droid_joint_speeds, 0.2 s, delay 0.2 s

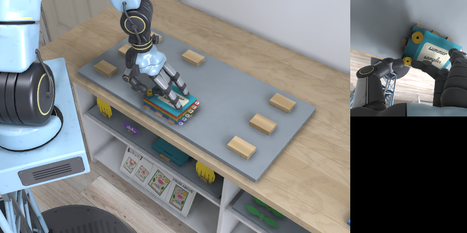R joints -66 30 -37 143 57 16 17, 404 202 70, 8 -2 -100, 77 -64 8, 15, tips 0 -23 158, 30 105 171, 0 16 161, -30 105 171. Torso joints 510. Camera 183 -741 973, 21 66 -72, 95 -31 0

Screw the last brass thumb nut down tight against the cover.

[-0.39, 0.24, -0.46, -0.03, 0.25, 0.34, 1.55, 1.00, 0.000, 0.000, 0.000, 0.000, 0.000, 0.000, 0.000, 0.000, 0.000, 0.000, 0.000, 0.000, 0.000]
